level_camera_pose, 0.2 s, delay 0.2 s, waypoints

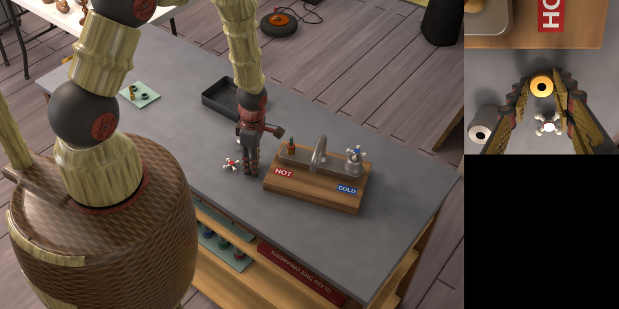R 21 1153 1061, 1 100 0, -33 1 -94, 34. Base. Camera 1178, -3 72 69, 100 4 0
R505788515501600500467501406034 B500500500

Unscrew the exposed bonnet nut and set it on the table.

R505788515500600500467501406050 B500499500
